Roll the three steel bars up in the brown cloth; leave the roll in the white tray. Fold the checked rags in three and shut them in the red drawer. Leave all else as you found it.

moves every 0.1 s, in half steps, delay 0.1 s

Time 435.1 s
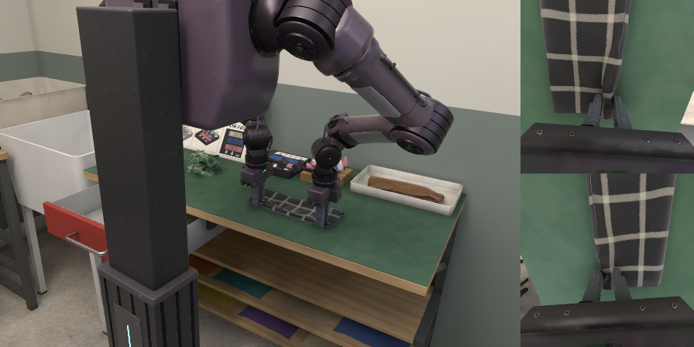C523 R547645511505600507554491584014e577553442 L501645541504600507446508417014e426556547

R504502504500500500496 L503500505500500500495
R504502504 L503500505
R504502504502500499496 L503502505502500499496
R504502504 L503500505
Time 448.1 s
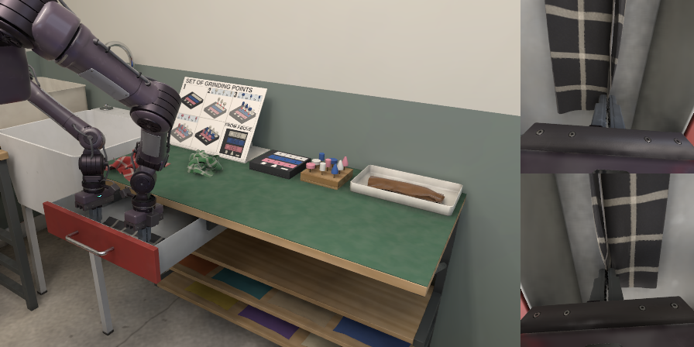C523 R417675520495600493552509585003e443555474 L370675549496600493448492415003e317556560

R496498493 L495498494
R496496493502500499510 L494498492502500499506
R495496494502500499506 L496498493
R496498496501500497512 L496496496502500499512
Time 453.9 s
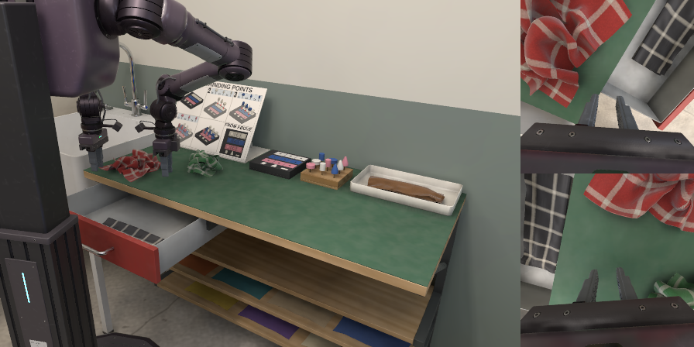C523 R424639579500600500513500599029e483539545 L362638587500600500487500401028e295539577

R496494515500484500500 L513496494500490500500
R496492520500478500500 L515494490500486500500
R494490525500472500500 L519492488500484500500
R494490528500468500500 L522492487502482499500
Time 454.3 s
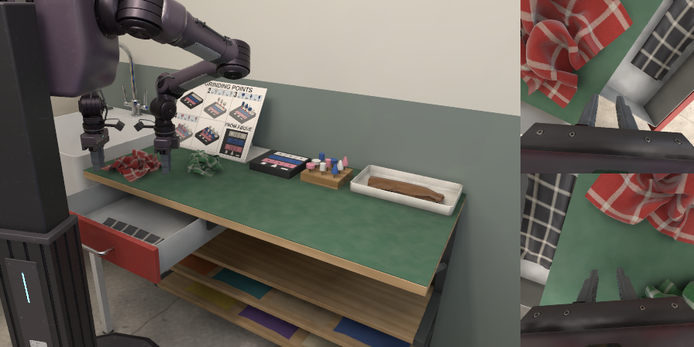C523 R423637582500600500501500600029e481538547 L364638586500600500495499400028e296540577

R492490529500466500500 L522492485502482499500
R493488530502466499500 L522492485500482500500
R492488529502466499500 L522492487500480500500
R494490528500468500500 L522494487500480500500
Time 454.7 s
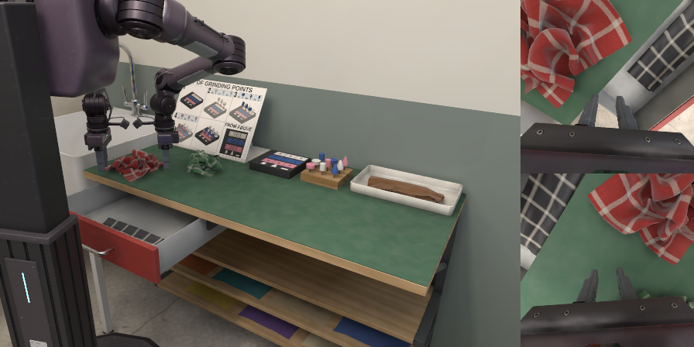C523 R421635589500600500476500597029e477536551 L369636583500600500508500400028e300542578

R493488530500468500500 L522494487500482500500
R493488530500466500500 L522492485500482500500
R493488530502466499500 L522492485500480500500e525496510
R492490529502468499500 L524492486500480500500e529486517
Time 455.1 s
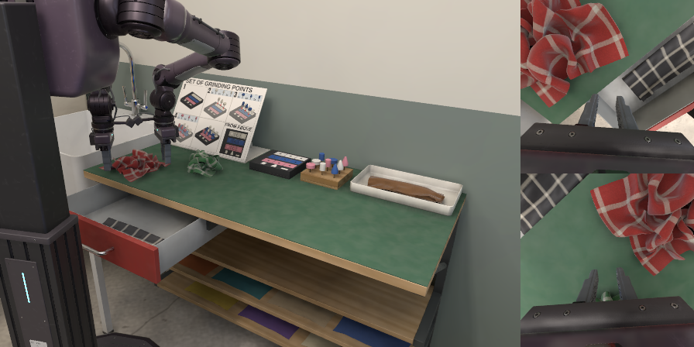C523 R420633597500600500449500586029e472532556 L375635580500600500525500403028e305544579

R491492531500468500500 L524494490500480500500e529492513
R489496532500466500500 L525496492500480500500e529494510
R487500537502466499500 L528500497500478500500e535492512
R485504541500468500500 L530504503500476500500e535498507
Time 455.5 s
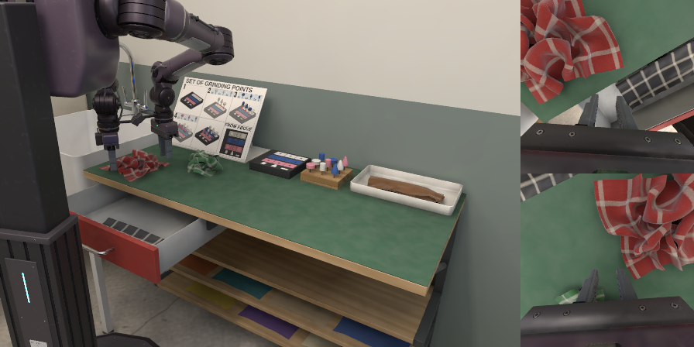C523 R418632604500600500431500572029e468530560 L380634578500600500538500408028e310542581

R484510544500468500500 L534508506500476500500e537506502
R483510546502468499500 L535508507500476500500
R485510541502470499500 L531508509502476499500
R486508534500474500500 L527508509502480499500
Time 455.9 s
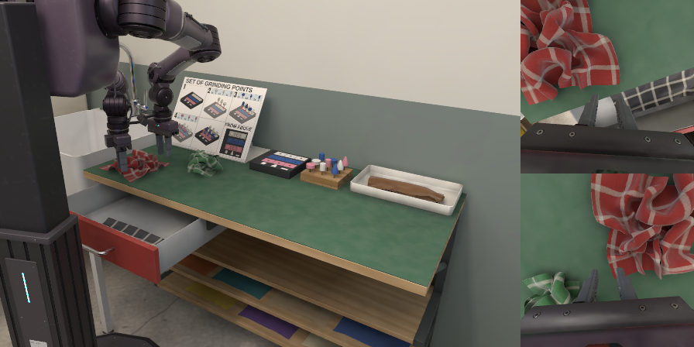C523 R414634614500600500415500552029e457530564 L387636580500600500555500416028e317543582

R489506523500482500500 L520504504500486500500
R494502514502488499500 L513502500500490500500
R498500505
hold
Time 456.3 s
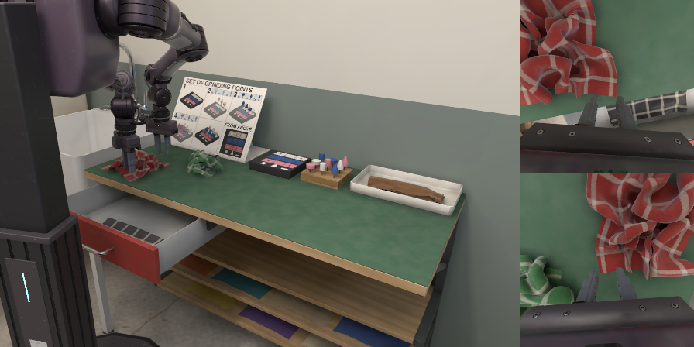C523 R412636620501600500408500538029e448530567 L392637582500600500565500424028e322545581

hold
hold
L500498500
hold
R502498495
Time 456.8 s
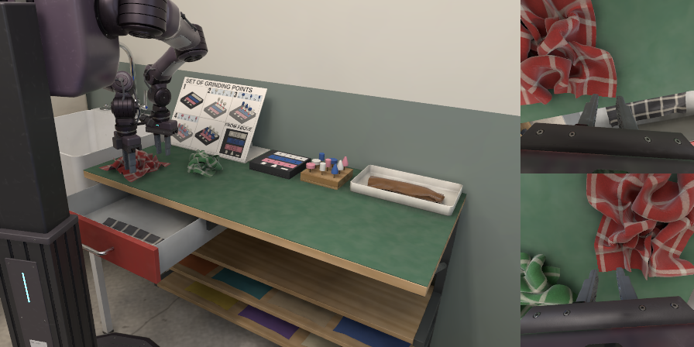C523 R412636621501600500408500539029e448530566 L392637582500600500565500424028e322545581

hold
R500498496
hold
hold
R502510499 L499508498
